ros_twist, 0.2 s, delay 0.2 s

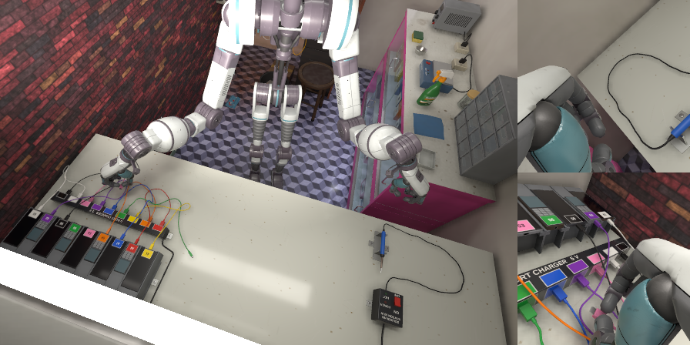R 588 -679 88, 13 -6 -99, 20 -98 9, 0, tips 27 43 134, 27 69 136, 9 56 79. L 621 483 200, 0 1 -100, -50 -87 -1, 3, tips 24 -41 133, 27 -75 135, 9 -55 93. Base. Camera 1072 -109 1102, -50 2 -86, -4 100 5

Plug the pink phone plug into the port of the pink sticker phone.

right_twist: {linear: {x: -0.148, y: 0.090, z: -0.063}, angular: {x: 0.02, y: 0.03, z: 0.72}}
right_gripper: {position: 0.000}
right_thumb: {thumb_x: 0.000, thumb_y: 0.000, thumb_z: 0.000}
right_index: {index_x: 0.000, index_y: 0.000, index_z: 0.000}
right_middle: {middle_x: 0.000, middle_y: 0.000, middle_z: 0.000}
left_twist: {linear: {x: 0.000, y: 0.000, z: 0.000}, angular: {x: 0.00, y: 0.00, z: 0.00}}
left_gripper: {position: 0.003}
left_thumb: {thumb_x: 0.000, thumb_y: 0.000, thumb_z: 0.000}
left_index: {index_x: 0.000, index_y: 0.000, index_z: 0.000}
left_middle: {middle_x: 0.000, middle_y: 0.000, middle_z: 0.000}
cmd_vel: {linear: {x: 0.000, y: 0.000}, angular: {z: 0.00}}
